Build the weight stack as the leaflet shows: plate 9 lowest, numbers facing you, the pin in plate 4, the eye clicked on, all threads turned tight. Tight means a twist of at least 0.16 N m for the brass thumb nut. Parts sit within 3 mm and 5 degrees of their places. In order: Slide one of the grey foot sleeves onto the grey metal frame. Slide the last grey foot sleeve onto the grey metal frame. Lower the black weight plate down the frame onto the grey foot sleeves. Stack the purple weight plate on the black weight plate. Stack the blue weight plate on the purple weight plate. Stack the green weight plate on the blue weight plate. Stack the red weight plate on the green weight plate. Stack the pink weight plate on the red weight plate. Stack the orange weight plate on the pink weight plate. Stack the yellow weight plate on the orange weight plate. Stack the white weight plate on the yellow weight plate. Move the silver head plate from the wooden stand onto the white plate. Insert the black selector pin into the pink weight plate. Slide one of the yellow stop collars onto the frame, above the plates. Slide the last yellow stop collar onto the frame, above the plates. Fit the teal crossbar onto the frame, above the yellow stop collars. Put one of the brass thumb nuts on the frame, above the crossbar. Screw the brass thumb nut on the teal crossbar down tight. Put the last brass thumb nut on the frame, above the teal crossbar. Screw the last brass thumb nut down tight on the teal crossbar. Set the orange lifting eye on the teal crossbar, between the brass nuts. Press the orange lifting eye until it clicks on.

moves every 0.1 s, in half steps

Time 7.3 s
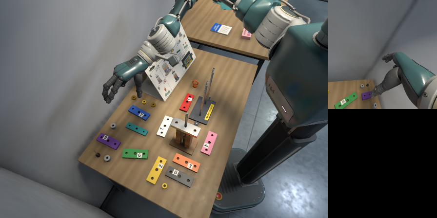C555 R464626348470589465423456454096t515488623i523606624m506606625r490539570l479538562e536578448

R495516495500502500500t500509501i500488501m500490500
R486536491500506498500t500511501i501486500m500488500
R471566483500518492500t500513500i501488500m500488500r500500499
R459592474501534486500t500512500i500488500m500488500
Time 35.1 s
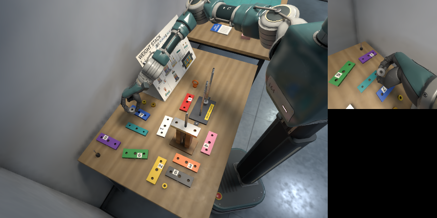C555 R460682375501594465400501500020t515529624i523564625m506564625r490542556l478541551e536605446

R564452506498440500500e531436534
R556460504500448500500e525448524
R551462503500452500500e526464520
R552464503498452500500
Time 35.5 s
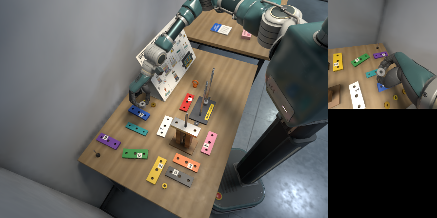C555 R473674377515593468408502462020t515529624i523564625m506564625r490542556l478541551e542594452

R556462504498450500500
R567454503500442500500
R582446502500430500500
R589442503500420500500
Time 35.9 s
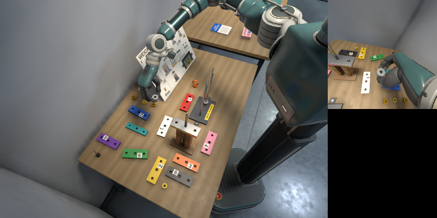C555 R489663378528593477435501424020t515529624i523564625m506564625r490542556l478541551e550592456

R593440504498418500500
R595442505498418498500
R600444504500418498500
R602444504502418498500
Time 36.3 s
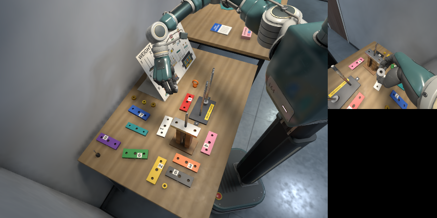C555 R510651380536593496490500400020t515529624i523564625m506564625r490542556l478541551e553590457

R603444506502418498500e496486501
R605450507500426498500
R603456506500442498500
R592470508502462498500
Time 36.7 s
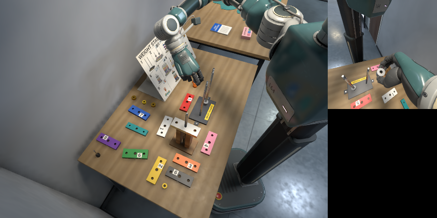C555 R532640383534593514539499408020t515529624i523564625m506564625r490542556l478541551e554588458

R576486507502478498500
R554502506502490498500
R528512502500496500500
R511512498
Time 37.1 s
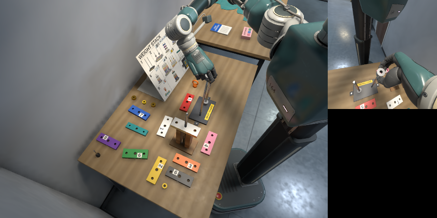C555 R541641384532593516545500411020t515529624i523564625m506564625r490542556l478541551e560588459

R505506497500500498500
R502502498
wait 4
R503500497
hold
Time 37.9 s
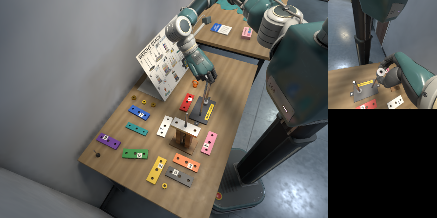C555 R541641384533593516545499411020t515529624i523564625m506564625r490542556l478541551e560588459

hold
hold
Rt500513496r500501500l501499502
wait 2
Rm500493498l501499501
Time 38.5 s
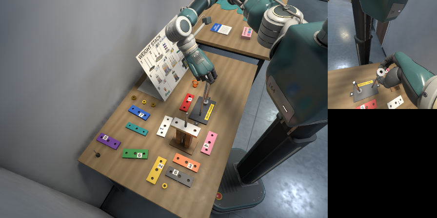C555 R541641384533593516545499411021t514529624i523564625m506564625r490543556l479540553e560588459

hold
Rl501499501
R502500498
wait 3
R502502498500500502500
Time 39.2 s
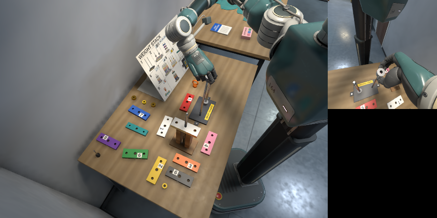C555 R541642384533593516545500411021t514529624i523564625m506564626r490543556l479539553e560588459

R502504500497500503500
R502506500
R502506500497500503500
R500506500
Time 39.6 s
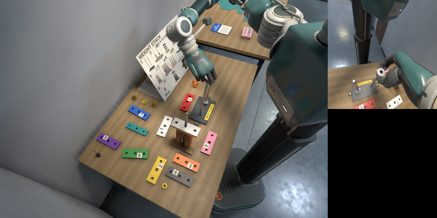C555 R541643385531594514545498411021t514529624i523564625m506564626r490543556l479539553e561588460

R502508500
R502508498
R503508497
R503508497
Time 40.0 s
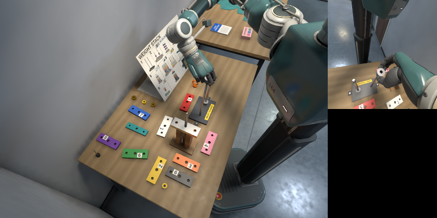C555 R541645385531594514545499411021t514529624i523564625m506564626r490543556l479539553e562588460

R502508498
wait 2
R502500498500500500500
hold
R502502498
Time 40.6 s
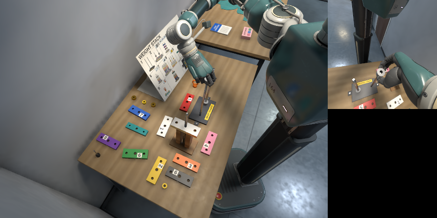C555 R541646385531594514545498411021t514529624i523564625m506564626r490543556l479539553e561588460

R503514497
R503530497
R500556498
R500578498
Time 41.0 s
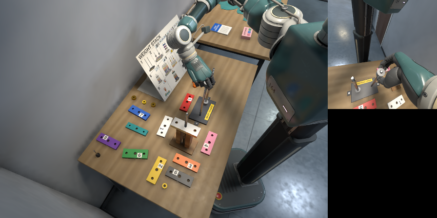C555 R541653385531594514545498411021t514529624i523564625m506564626r490543556l479539553e560589459

R502590498
R502594498
R502594498e470516489
R502594498
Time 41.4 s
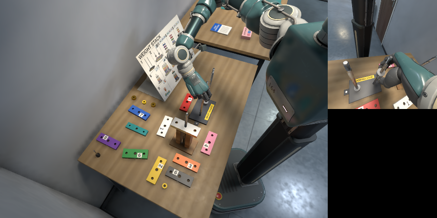C555 R542674385532594514545498411021t514529624i523564625m506564626r490543556l479539553e553594457

R500594498
R502596498
R502594498
R502588498
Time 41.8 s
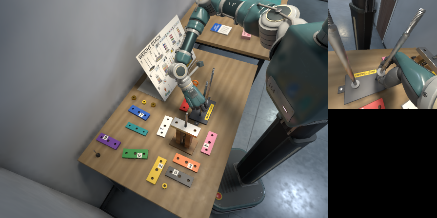C555 R541695385532594514545498411021t514529624i523564625m506564626r490543556l479539553e545601452

R502576498
R500562498
R500542498
R502524498e490508492
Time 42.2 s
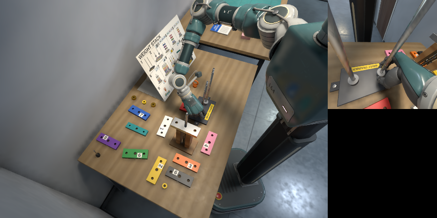C555 R541709385532594514545498411021t514529624i523564625m506564626r490543556l479539553e541609448

R502510498
R500502498
hold
hold
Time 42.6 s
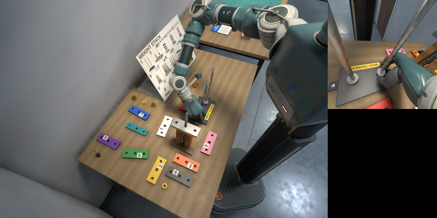C555 R542710385531594514545498411021t514529624i523564625m506564626r490543556l479539553e540609447

Rt500507498i500497499m500496499
Rt500499500i500499500m500499500
Ri500501500m500501500
Rt500499500i500502500m500502500
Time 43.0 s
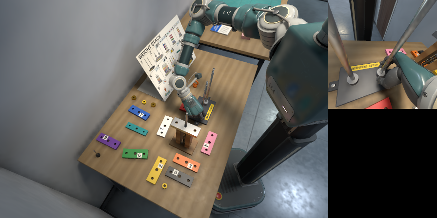C555 R542710385531594514545498411024t514527624i524565625m506565626r490543556l479539553e540609447

Rt500499500i500503500m500503500
Rt500498500i500503500m500503500
Rt500493500i500507500m500508499r500498502l500500502
Rr500497504l500500503
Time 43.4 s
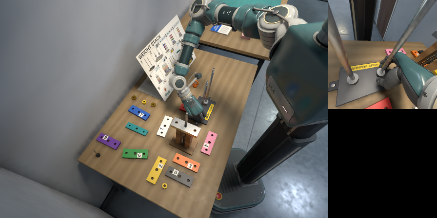C555 R541710385531594514545498411034t514522624i524571625m506572625r490542558l479539554e540609447

Rt501496500r500498507l500499503
Rt501498500l500500502
Rr500500504l501500502
hold
Rr500500502l501500502
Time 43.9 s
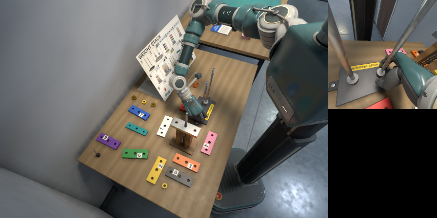C555 R541710385531594514545498411040t515520624i524574625m507574625r490540565l479539558e540609447

hold
hold
R502486498
R502470498
R502444498
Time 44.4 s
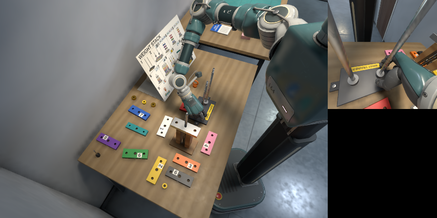C555 R541707385531594514545498411040t515520624i524574625m507574625r490540566l479539559e541607449

R502420498
R502396498
R502382498
R502378498
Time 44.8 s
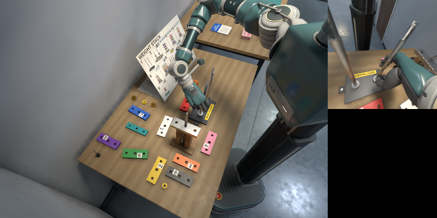C555 R541686385531594514545498411040t515520624i524574625m506574625r490540566l479539559e549598455

R502378498500500498500
R502378498
R502380498
R503392497498500498500
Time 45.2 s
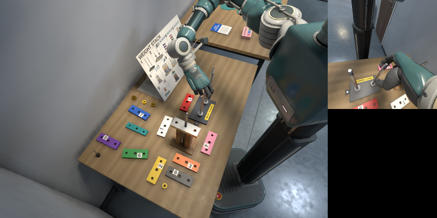C555 R541660385531594514545498411040t515520624i524574625m506575625r490540566l479539559e559591459

R503406497
R502424498
R502442498
R503460497
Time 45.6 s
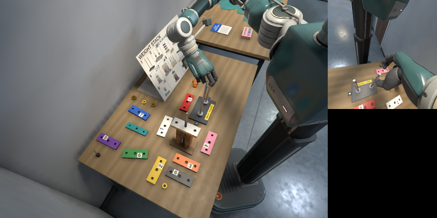C555 R541643385531594513545498411040t515520624i524574625m506575625r490540566l479539559e563588460

R501476496
R500490498
hold
hold
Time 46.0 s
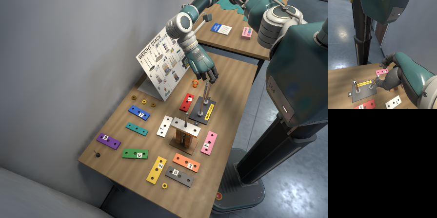C555 R541640385532594513545497411040t515520624i524574625m506575625r490540566l479539559e563588460

hold
R503498497 B500500503
B502502512
B503503526
B505505540
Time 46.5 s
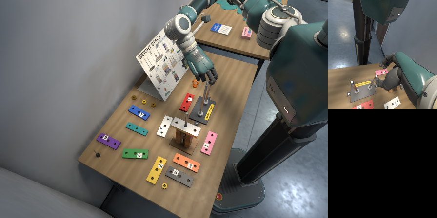C555 R539639382531594514548497413040t515520624i524574625m506575625r490540566l479539559e557588458

B506507551
B508508560
B508509567
B508509573
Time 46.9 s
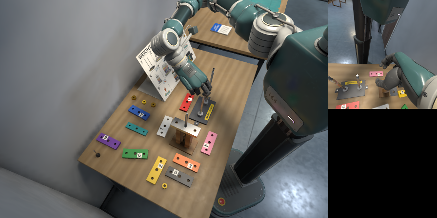C555 R530639366528594520563497422040t515520624i524574625m506575625r490540566l479539559e535588444

B508510575
B509510574
B509509571
B508508566
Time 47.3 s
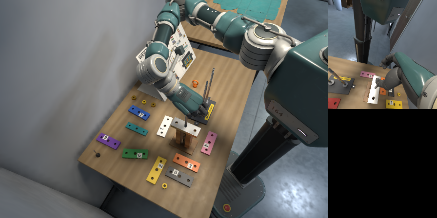C555 R523639343523594526579497439040t515520624i524574625m506575625r490540566l479539559e510588421

B507508559
B505507548
B504505537
B503503524
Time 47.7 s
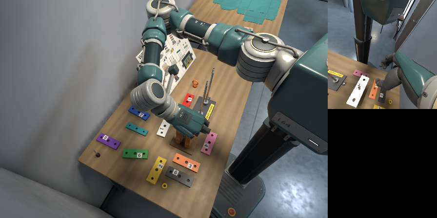C555 R522639328519594529587497451040t515520624i524574625m506575625r490540566l479539559e497588402

B502501511
hold
hold
hold
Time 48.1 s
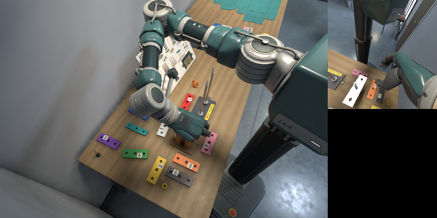C555 R521639326518594529588497453040t515520624i524574625m506575625r490540566l479539559e495588400

hold
hold
hold
hold
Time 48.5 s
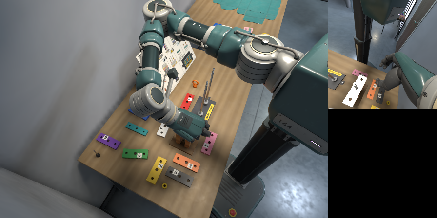C555 R521639326518594529588497453040t515520624i524574625m506575625r490540566l479539559e495588400

R501506496t500498500i500503500m500502500
R498516491498494502500t500492500i500508500m500507500
R493540484495480503500t500490500i500510500m500510500
R491564477491464504500m500507500
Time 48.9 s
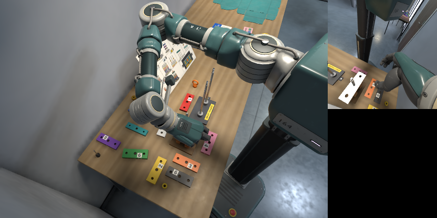C555 R520646323514595528593497462056t515512624i524582625m507583625r490540566l479539559e492589396

R491578477487446505500
R492580480481432504500
R494578482479426502500
R492578482480426500500e472532434
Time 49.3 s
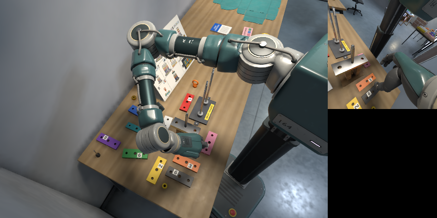C555 R517664319501598518599496513060t515509624i524584625m507584625r490540566l479539559e484596381

R490578481480426498500e477532438
R489578483479426493500e483532437
R489578483482426490500
R489576483484428490500
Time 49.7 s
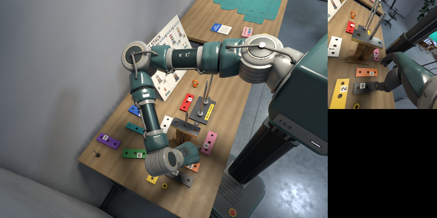C555 R514681314502600504577496564060t515509624i524584625m507584625r490540566l479539559e480603367

R489572483486434489500
R489568483488444489500
R493562486492460492500
R494552489495474495500
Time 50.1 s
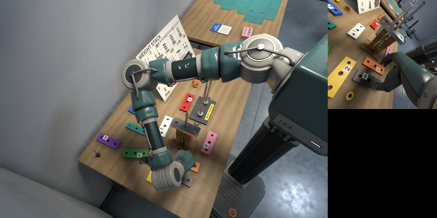C555 R512696311509600499548497587060t515509624i524584625m507584625r490540566l479539559e479611357

R496538491498488498500
R499522496500496500500
R502510498
hold
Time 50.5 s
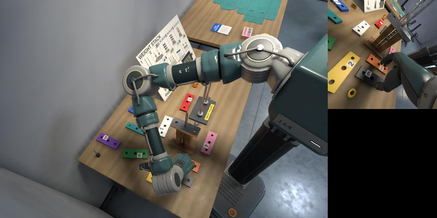C555 R511700310510599499545497589060t515509624i524584625m507584625r490540566l479539559e480614354

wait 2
Rt500494500i498495500m498496500
hold
Rm498496500
Ri499496500m499496500
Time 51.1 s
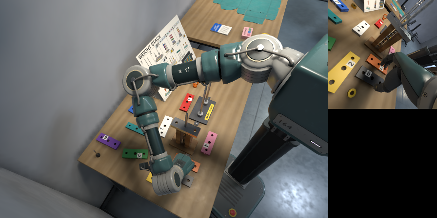C555 R511700310510599499545497589061t515504624i522580625m505580625r490540566l479539559e480614354

Ri499496500m499496500
Ri500496500m500496500
Ri500496500m500496500
Ri500496500m500496500
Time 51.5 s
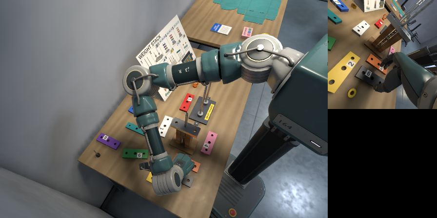C555 R511700310510599499545497589057t515504624i521575625m504575625r490540566l479539559e480614354

Ri500496500m500496500
Ri500498500
hold
hold
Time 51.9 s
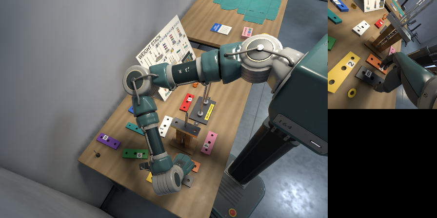C555 R511700310510599499545497589053t515503624i521571625m504571625r490540566l479539559e480614354

R500514498
R500534498
R500550498e504516482
R501556496e506520481
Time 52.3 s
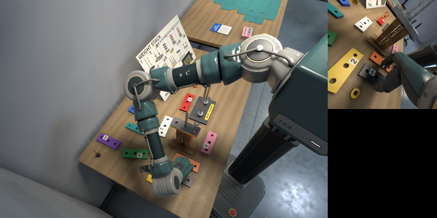C555 R510709310510599499545497589053t515503624i521571625m504571625r490540566l479539559e481617351

R500544498
R502528500
R502512500498500502500
hold
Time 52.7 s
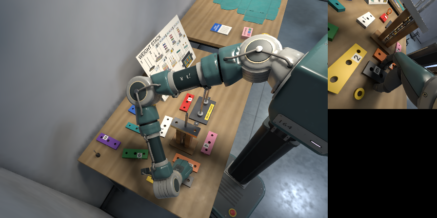C555 R510714310510600498545497589053t515503624i521571625m504571625r490540566l479539559e482620349

hold
hold
Rt500508500i502496500m502496500
R502500500
Rt500508500i502496500m502496500
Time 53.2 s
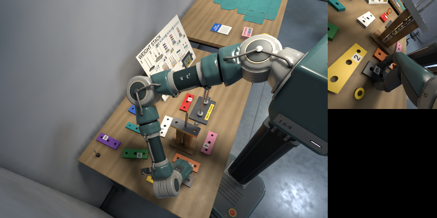C555 R510714309510600498545498589043t515510624i523568625m506568625r490540566l479539559e482620350

Rt500507500i501495500m501495500
Rt500502500i500495500
Rt500508500i499498499m500498499
Rt501521498i499493498m499493497r500500498l500501498
Rt502533494i498488496m499488495r500500497l500500497
Rt503535492i498486495m499486494r500500497l501500497
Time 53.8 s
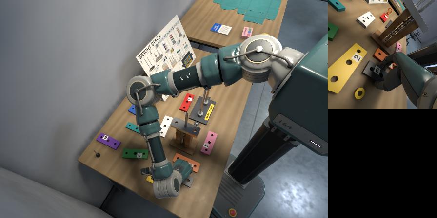C555 R510714309510600498545498589039t515512624i524566625m506566625r490540564l479539557e482620350

Rt503535492i498483495m499484494r500500497l501501497
Rr500500497l501501498
Rr500500497l500500498
Rm500484493r500500497l500500498
